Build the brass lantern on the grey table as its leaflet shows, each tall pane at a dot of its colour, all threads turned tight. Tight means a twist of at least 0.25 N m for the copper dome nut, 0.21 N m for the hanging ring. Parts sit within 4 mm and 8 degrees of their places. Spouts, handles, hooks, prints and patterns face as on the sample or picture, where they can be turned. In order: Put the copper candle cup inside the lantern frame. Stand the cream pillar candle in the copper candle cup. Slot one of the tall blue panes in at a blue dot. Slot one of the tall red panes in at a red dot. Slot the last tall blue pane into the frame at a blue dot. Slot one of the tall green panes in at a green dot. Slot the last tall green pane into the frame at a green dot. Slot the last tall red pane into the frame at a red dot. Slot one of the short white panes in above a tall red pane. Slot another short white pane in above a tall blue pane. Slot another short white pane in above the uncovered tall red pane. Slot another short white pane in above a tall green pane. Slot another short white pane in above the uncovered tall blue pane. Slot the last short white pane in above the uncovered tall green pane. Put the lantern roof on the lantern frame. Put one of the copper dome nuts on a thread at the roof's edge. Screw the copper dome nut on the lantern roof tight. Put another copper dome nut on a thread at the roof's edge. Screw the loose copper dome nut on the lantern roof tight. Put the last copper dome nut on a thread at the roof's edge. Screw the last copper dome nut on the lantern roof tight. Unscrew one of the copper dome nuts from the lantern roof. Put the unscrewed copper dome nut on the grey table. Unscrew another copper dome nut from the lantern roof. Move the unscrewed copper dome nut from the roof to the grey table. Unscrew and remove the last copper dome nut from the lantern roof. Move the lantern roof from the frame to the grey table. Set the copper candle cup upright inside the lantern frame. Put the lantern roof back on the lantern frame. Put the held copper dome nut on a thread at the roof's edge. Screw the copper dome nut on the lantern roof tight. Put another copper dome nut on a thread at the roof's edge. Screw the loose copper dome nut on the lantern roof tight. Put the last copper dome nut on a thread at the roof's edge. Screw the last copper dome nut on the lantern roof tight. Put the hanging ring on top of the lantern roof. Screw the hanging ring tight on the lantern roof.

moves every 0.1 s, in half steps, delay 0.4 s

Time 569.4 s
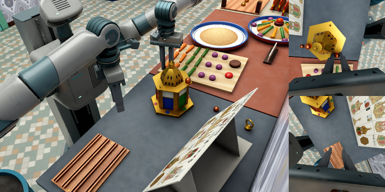C542 R467640398500600500536500407042e403594347 L512662476500600500409500542022e545609552

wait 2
L498498499500458500510
L498498499500414500505e491482507
L498498501500378500500
L496498501500366500500
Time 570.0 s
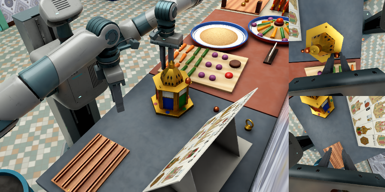C542 R467640398500600500536500407042e403594347 L512662476500600500413500549022e546610552

L496498501500364500500e484470511
L498498501500364500500
L498498501500364500500
L498498501500378500500e483472507
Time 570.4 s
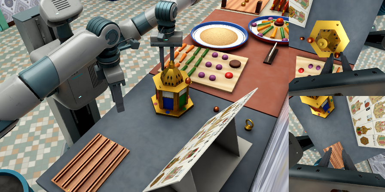C542 R467640398500600500536500407042e403594347 L512662476500600500400500495027e544606553

L498498501500452500500
L498498501499540498488
L498498499499608498500e516524489
L498500501500638500500
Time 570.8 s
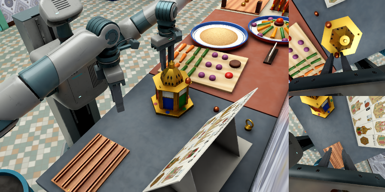C542 R467640398500600500536500407042e403594347 L512662476500600500431500427027e541602555

L498498499500646500500
L498498499500648500500e519532486
L498498501500646500500
L498498501500632500504
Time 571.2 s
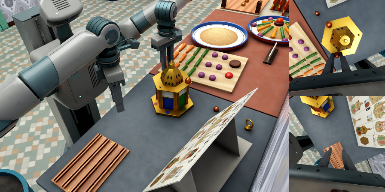C542 R467640398500600500536500407042e403594347 L512662476500600500415500448023e542602554

L498498501500554500500e507512496
L498498499500464500510
L498498499500392500505
L496498501500364500500e484472511
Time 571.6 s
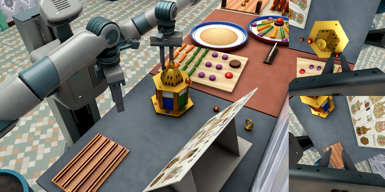C542 R467640398500600500536500407042e403594347 L512662476500600500404500528023e545608552

L498498501500356500500
L498498501499354498500e480466512
L498498501499354498500
L498498501499368498500e482468509
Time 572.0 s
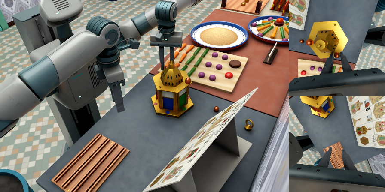C542 R467640398500600500536500407042e403594347 L512662476500600500401500512028e545608552

L498498501500446500500
L498498501500536500488
L498500501500606500500e515526487
L498500501500636500500
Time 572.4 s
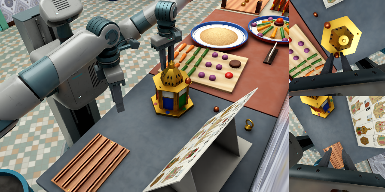C542 R467640398500600500536500407042e403594347 L512662476500600500430500429028e541602555

L498500501500646500500e518530489
L498500501500648500500
L498500501500648500500
L498500501500632500500e515528487
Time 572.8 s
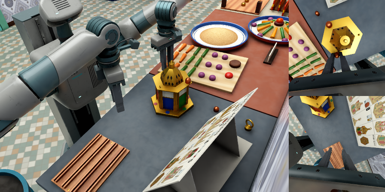C542 R467640398500600500536500407042e403594347 L512662476500600500415500447022e542603554

L498500501500554500500
L498498501500464500510
L498498501500394500505
L498498501500364500500e484472511
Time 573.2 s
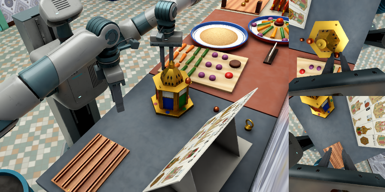C542 R467640398500600500536500407042e403594347 L512662476500600500404500528022e545608552

L498498499500354500500
L498498499500354500500
L496498501500352500500e480466510
L498498501500368500500
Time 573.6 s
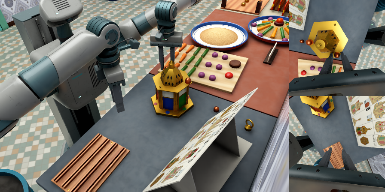C542 R467640398500600500536500407042e403594347 L512662476500600500401500513027e545608552

L498498501499442498500
L498498501499530498489
L498498501499598498500e514522490
L498498501500628500500
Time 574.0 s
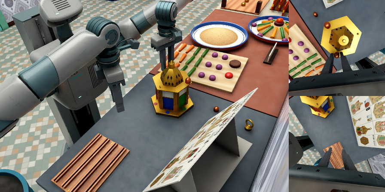C542 R467640398500600500536500407042e403594347 L512662476500600500424500435027e542603554

L498498501500636500500e518528489
L498498501500638500493
L498498501500638500504
L498498501500630500500e515528487
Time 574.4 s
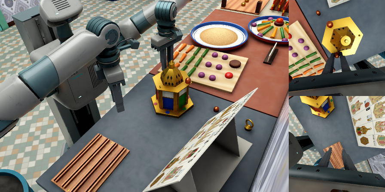C542 R467640398500600500536500407042e403594347 L512662476500600500412500453022e542604554

L498498501500594500500
hold
hold
hold
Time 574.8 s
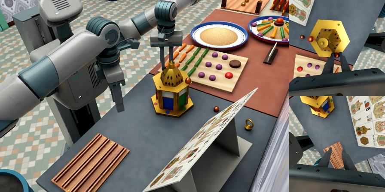C542 R467640398500600500536500407042e403594347 L512662476500600500402500520022e544607553

hold
hold
hold
hold
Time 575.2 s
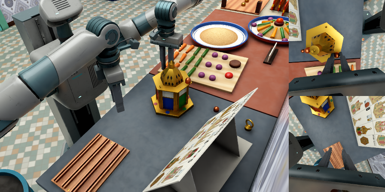C542 R467640398500600500536500407042e403594347 L512662476500600500413500549022e546610552

L498498501500458500510
L498498501500414500505
L498498501500378500500e486474508
L498498499500366500500
L496498499500364500500
L496498501500364500500e484470509
L498498501500364500500
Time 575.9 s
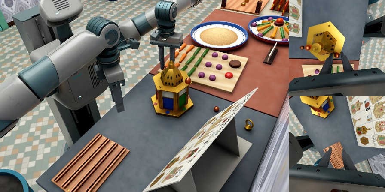C542 R467640398500600500536500407042e403594347 L512662476500600500403500524027e545608553

L498498501500378500500
L498498501500452500500e492488502
L498498501499540498489
L498498501499608498500
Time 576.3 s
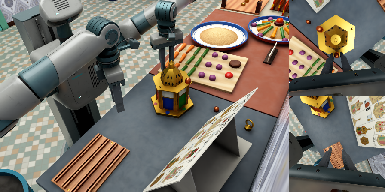C542 R467640398500600500536500407042e403594347 L512662476500600500409500458027e543604554

L498498501500638500500e519532486
L498498501500646500500
L498498501500646500493e517530487
L498498501500646500500
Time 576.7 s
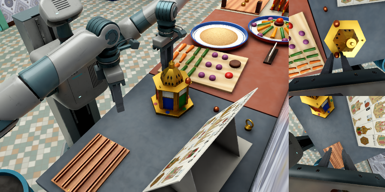C542 R467640398500600500536500407042e403594347 L512662476500600500426500432023e542603555

L498498501500630500500
L498498501500554500500e507510494
L498498501500464500510
L498498501500394500505
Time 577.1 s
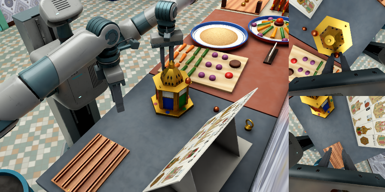C542 R467640398500600500536500407042e403594347 L512662476500600500400500497023e544607553

L498498501500364500500e484472511
L498498499500354500500
L498498499500354500500
L496498499499354498500e482466509
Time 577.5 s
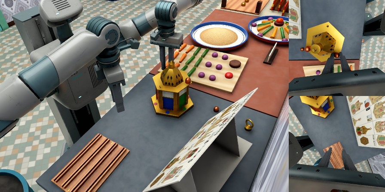C542 R467640398500600500536500407042e403594347 L512662476500600500405500531033e545608552

L498498501499368498500
L498498501499446498500
L498498501500536500488e505508496
L498498501500608500500
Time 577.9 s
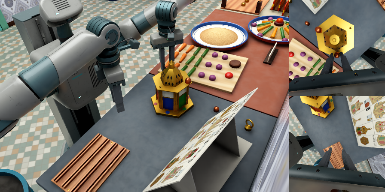C542 R467640398500600500536500407042e403594347 L512662476500600500408500462028e543604554

L498500501500636500500
L498498501500646500500e520534488
L498498501500646500500
L498498501500646500500e517530487
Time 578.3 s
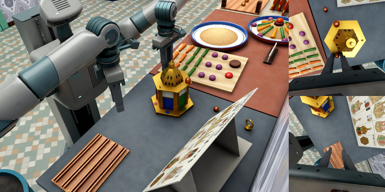C542 R467640398500600500536500407042e403594347 L512662476501600500432500427022e541601555

L498498501500632500500
L498498501500554500500
L498498501500464500510e496492501
L498498501500394500505
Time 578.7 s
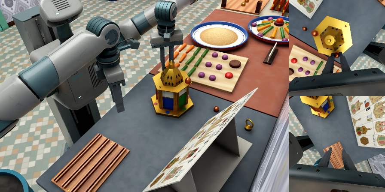C542 R467640398500600500536500407042e403594347 L512662476500600500400500508022e545608552

L498498501500364500500
L498498499500354500500e482468511
L498498499500352500500
L498498501500352500500
